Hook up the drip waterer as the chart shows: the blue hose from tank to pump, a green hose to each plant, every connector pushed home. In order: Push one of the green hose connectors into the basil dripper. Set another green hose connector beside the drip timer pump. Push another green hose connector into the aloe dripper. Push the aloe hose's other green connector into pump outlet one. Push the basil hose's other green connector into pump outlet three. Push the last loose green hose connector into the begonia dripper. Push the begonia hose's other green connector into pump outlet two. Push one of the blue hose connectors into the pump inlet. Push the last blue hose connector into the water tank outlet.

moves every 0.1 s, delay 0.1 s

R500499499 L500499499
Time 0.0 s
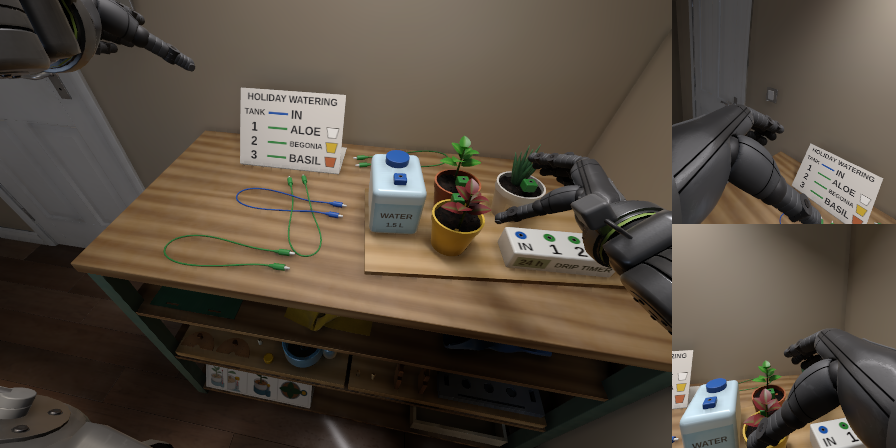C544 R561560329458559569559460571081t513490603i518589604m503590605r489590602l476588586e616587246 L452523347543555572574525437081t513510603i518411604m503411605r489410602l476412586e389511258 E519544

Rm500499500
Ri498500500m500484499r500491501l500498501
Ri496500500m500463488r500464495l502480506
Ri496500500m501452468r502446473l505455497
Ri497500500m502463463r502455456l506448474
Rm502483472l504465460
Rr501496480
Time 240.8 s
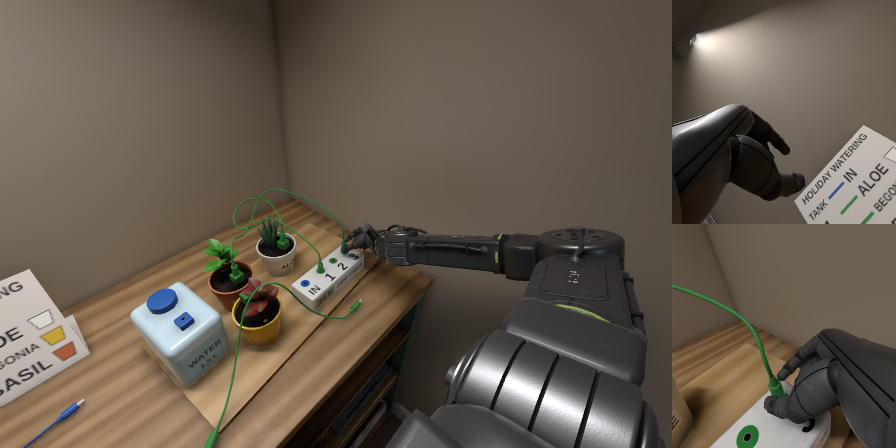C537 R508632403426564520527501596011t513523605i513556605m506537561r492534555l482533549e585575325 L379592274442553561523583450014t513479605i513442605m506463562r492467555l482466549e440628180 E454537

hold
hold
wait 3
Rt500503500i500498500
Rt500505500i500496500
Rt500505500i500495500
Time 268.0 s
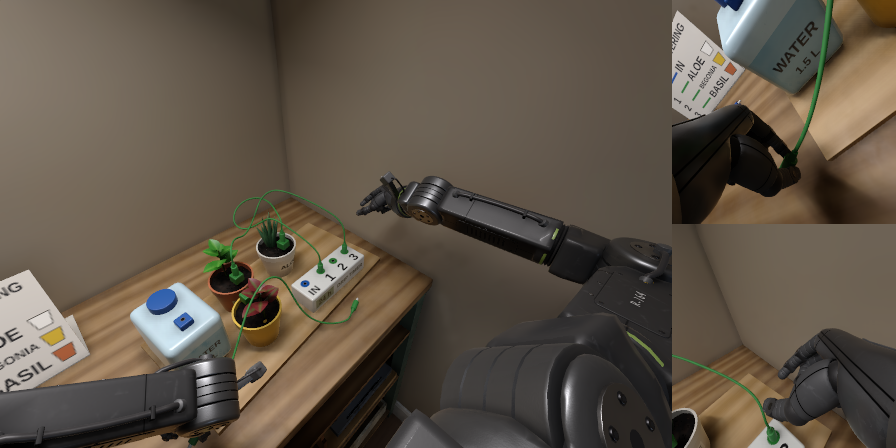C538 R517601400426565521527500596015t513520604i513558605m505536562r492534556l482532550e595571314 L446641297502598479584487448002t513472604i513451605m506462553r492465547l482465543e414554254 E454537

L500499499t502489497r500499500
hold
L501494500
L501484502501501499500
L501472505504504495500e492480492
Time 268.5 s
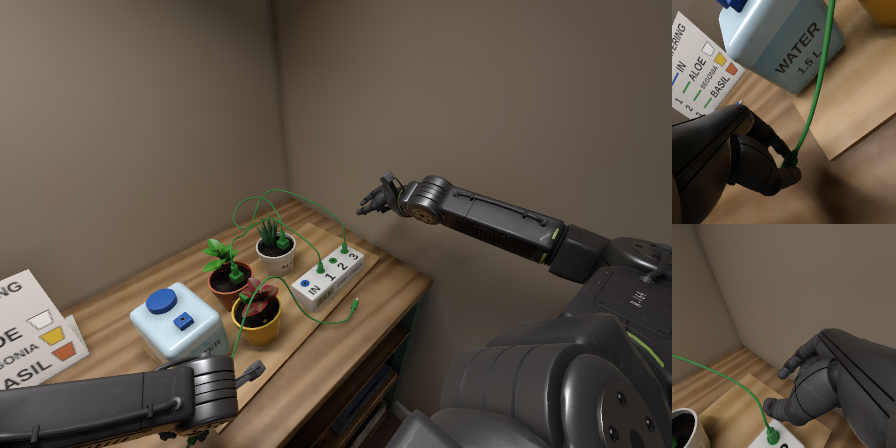C538 R517601400427565521527500596015t513520604i513558605m505536562r492534556l482532550e595571314 L446640297502598479584487448003t513472604i514451605m506462553r492464547l482465543e414553254 E454537

L501461507507508491500e487466485
L500456509510511487500e482462478
L501453511511512485500t502487495i502512495
L501452515512513484500t502484494i502515494
L501453518512513484500t503481492i503518492
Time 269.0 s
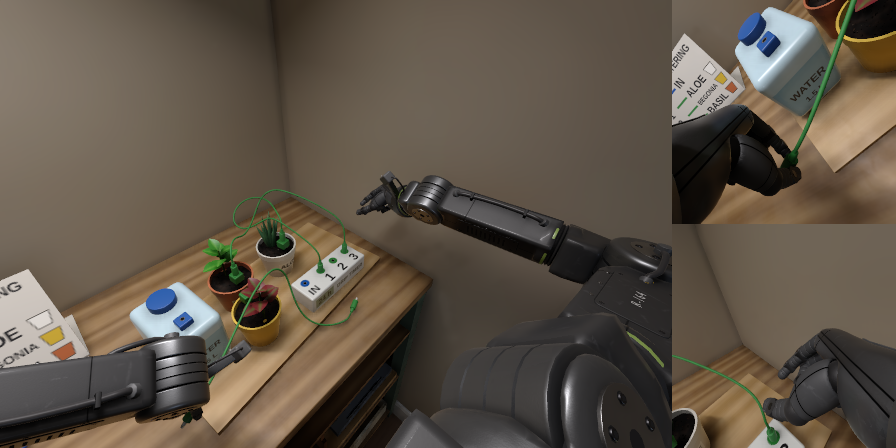C538 R517601400426565521527500596015t513520604i513558605m505536562r492534556l482532550e595571314 L446626301512598487577483438003t513472604i514451605m506462553r492464547l482465543e409542248 E454537

L501456522512513483500t503479491i503521490
L501458525513513483500t504477490i505523489
L502461529513513483500t503475488i505525487
L502464532513513484500e490505488
L502467535513513484500e494508494
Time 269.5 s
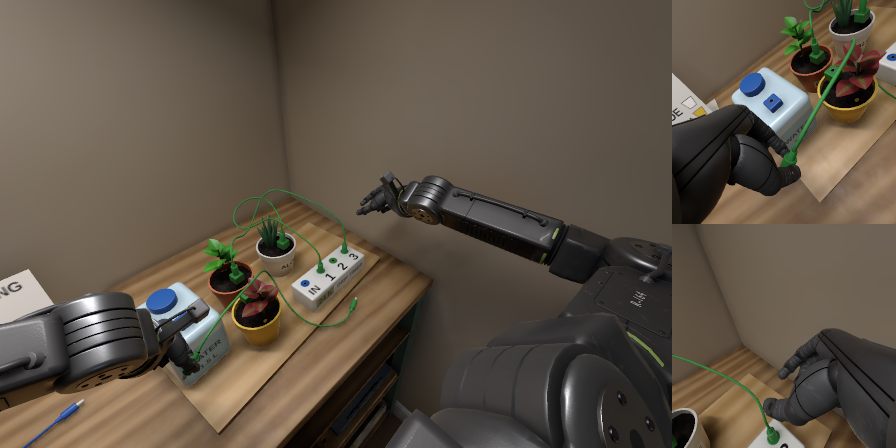C538 R517601400426565521527500596015t513520604i513558605m505536562r492534556l482532550e596571314 L448608311533595499559479422001t513471604i513451605m506463553r492464547l482465543e401538237 E454537

L502470538513513484500e496514499
L503474541513513483500e499520505
L503478543513513483500e502526510
L504485545513513483500t504477490i505524488
L505491547514513483500
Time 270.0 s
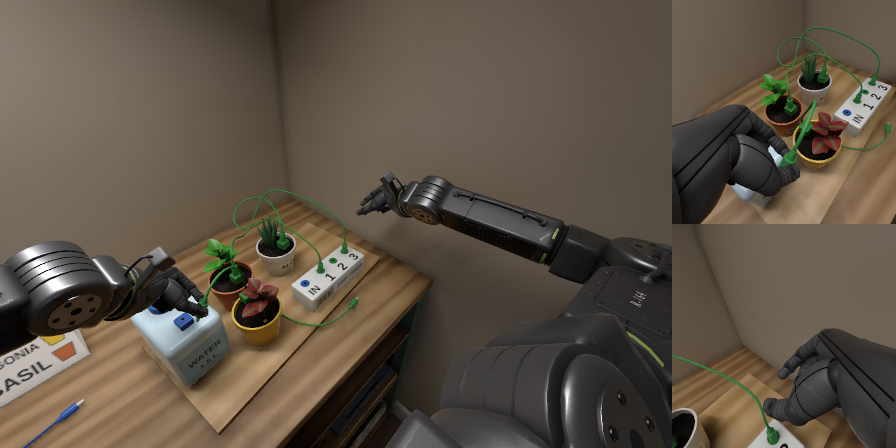C538 R517601400427565521527500596015t513520604i513558605m505536562r492534556l482532550e596571314 L450596327553584506539482410001t512470603i514451605m506463553r492464547l482465543e399544237 E454537

L505499548514513483500t504478490i505523489
L505507548513513483500
L505515546513512483500t503479491i504522490
L505521544513512483500e548553536
L506527536511510485500t502480492i504522490e551539533
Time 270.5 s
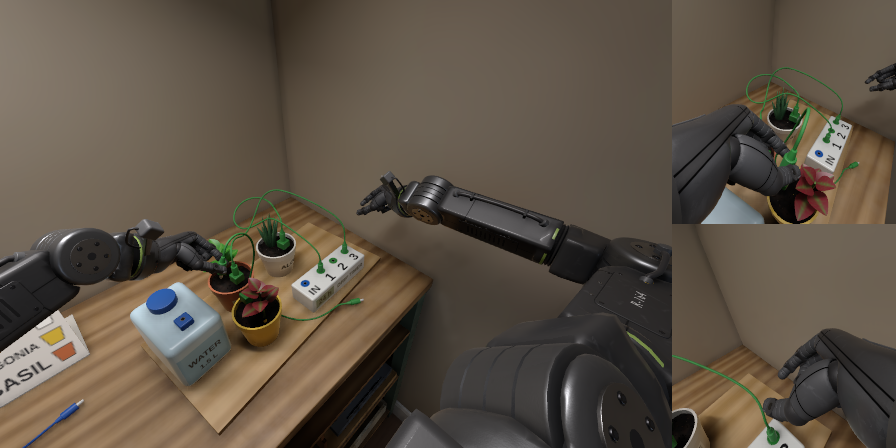C538 R517601400427565521527500596015t513520604i513558605m505536562r492534556l482532550e596571314 L452595347572569507518491402001t513470603i513451605m506463553r492464547l482465543e407563247 E454537

L505530525508507489500i503521490e547527528
L505526514t502481492i503520490e534514519
L503516505503501497500t503482492i503519491
Lt503482493
Lt503483494i503517493
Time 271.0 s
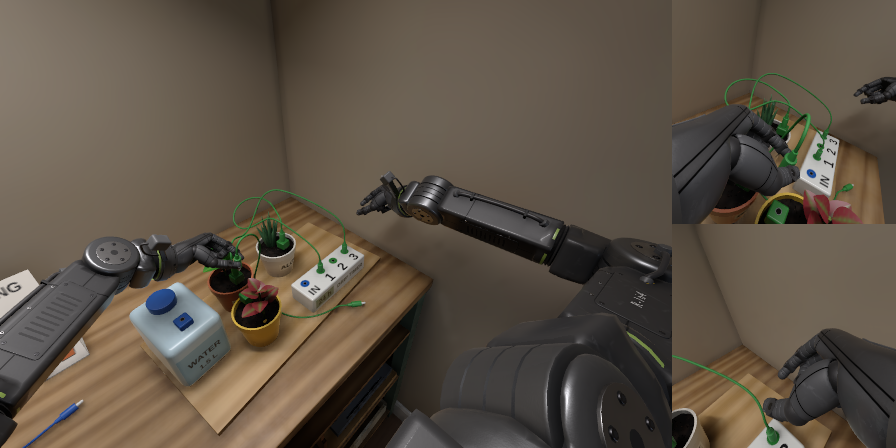C538 R517601400427565521527500596015t513520604i513558605m505536562r492534556l482532550e596571313 L454604357582557506507500400001t512471604i513451605m506463553r492464547l482465543e422574257 E454537

Lt502488496i502512496
L501500498t502491497i502509497
hold
hold
Li501511496
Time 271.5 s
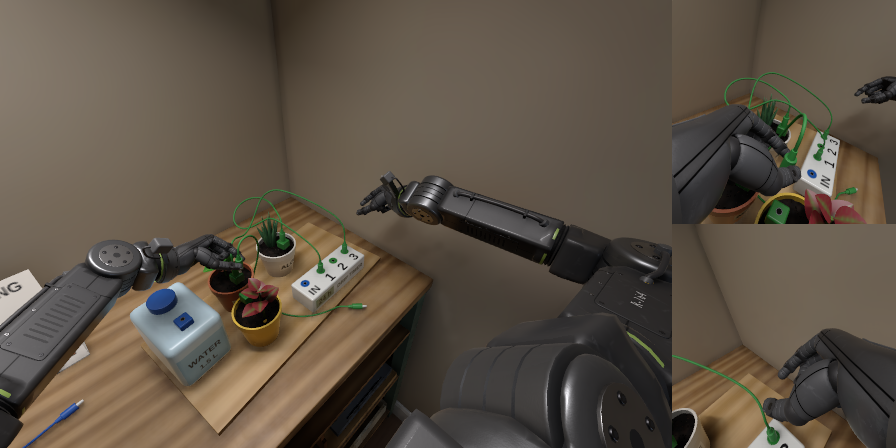C538 R517601400426565521527500596015t513520604i513558605m505536562r492534556l482532550e596571314 L454605357582557506507500400002t513471604i514450605m506463553r492464547l482465543e423574257 E454537

L501501497t501490497i501512496
L503510491t501489497
L506519486
L505524486
L503522490i502511496
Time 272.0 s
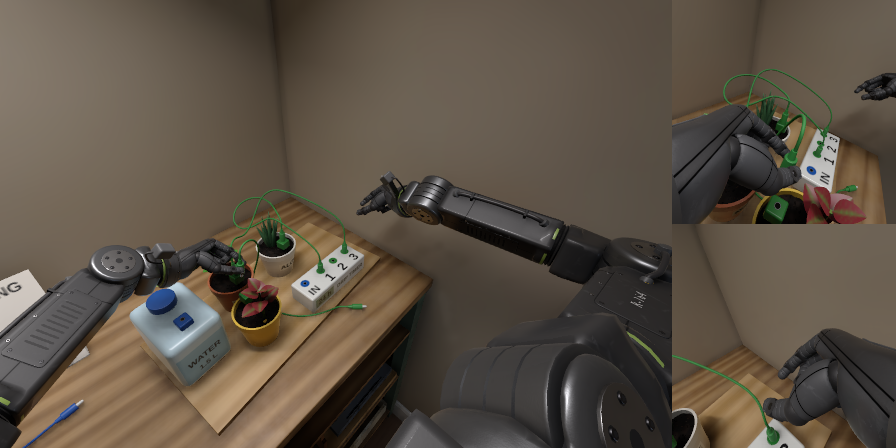C538 R517601400426565521527500596015t513520604i513558605m505536562r492534556l482532550e595571313 L455608356582557506508500400002t513471604i513451605m506463553r492464547l482465543e421576255 E454537

L501517494t501490497
L501512497t501491497i502510496
Lt500491497
hold
Lt500490496
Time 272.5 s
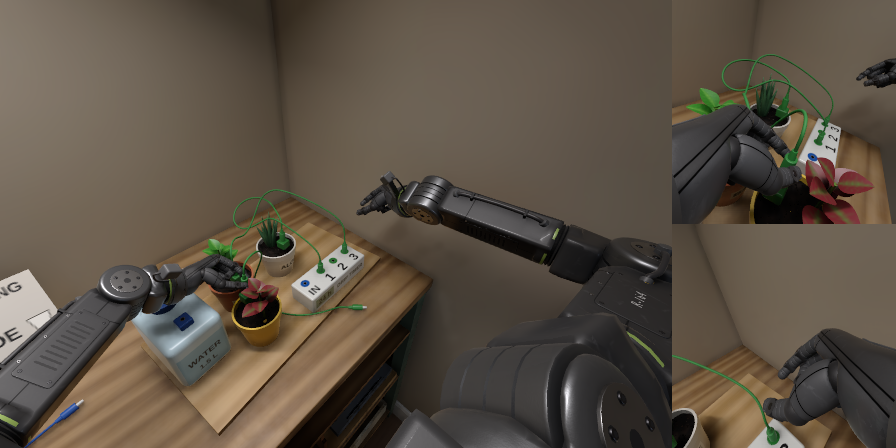C538 R517601400426565521527500596015t513520604i513558605m505536562r492534556l482532550e596571314 L456615354582557506507500400002t513472604i514451605m506463553r492464547l482465543e421581254 E454537

Lt501489496i501511496
Lt501488496i501512496
Li502512496
hold
hold
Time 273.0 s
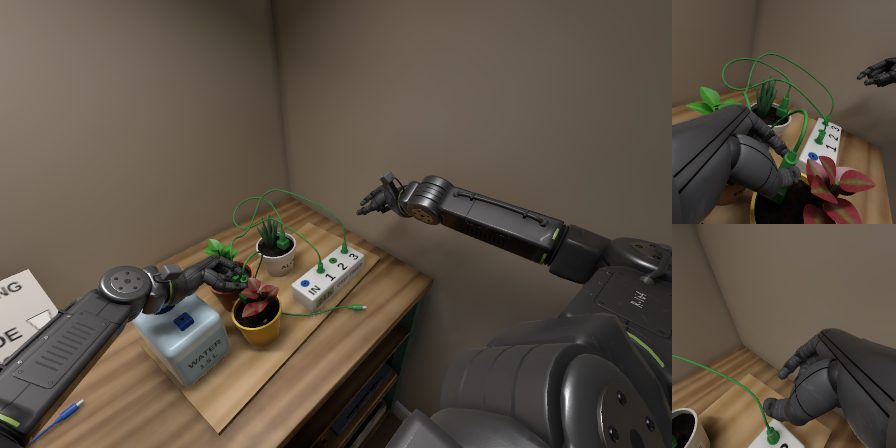C538 R517601400426565521527500596015t513520604i513558605m505536562r492534556l482532550e596571314 L456615354582557506507500400002t513471604i513451605m506463553r492464547l482465543e421581254 E454537

hold
hold
L499500497500500498500
L498503497499500496500
L498505497
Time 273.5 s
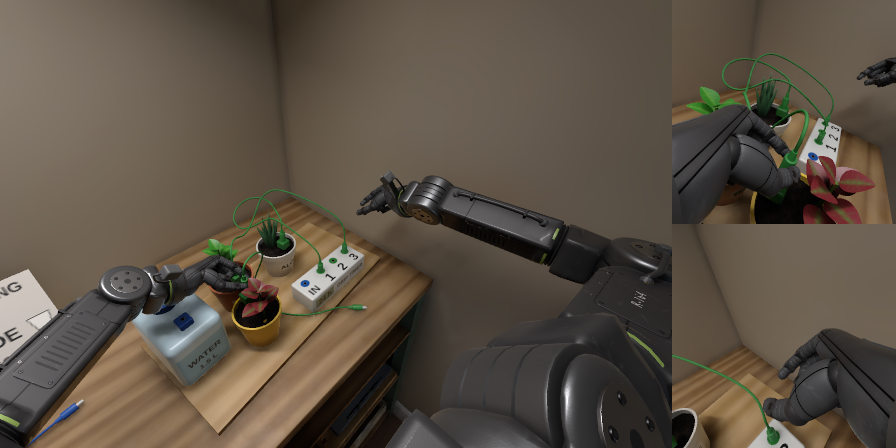C538 R517601400426565521527500596015t513520604i513558605m505536562r492534556l482532550e596571314 L455615354582557506507500400002t513471604i514451605m506463553r492464547l482465543e421581254 E454537

L499505498
L500504498
L500503498
L500502498
hold
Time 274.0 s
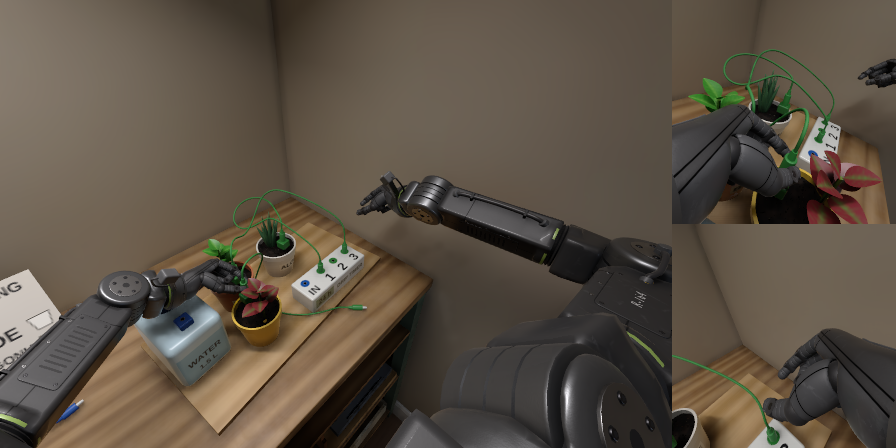C538 R517601400427565521527500596015t513520604i513558605m505536562r492534556l482532550e596571314 L455617354584554506507499400002t513471604i514451605m506463553r492464547l482465543e423582254 E454537

hold
Lt502487496i502514495
L499500498t502484494i502516493
Lt503481493i503519491
L500500498t503480492i504521490
